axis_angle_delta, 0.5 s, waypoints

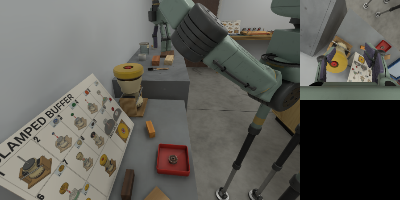R 597 -234 338, 0 0 -100, -48 88 0, 80. Camera 620 438 470, 4 -85 -52, -100 -3 -4

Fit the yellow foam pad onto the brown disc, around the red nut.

done
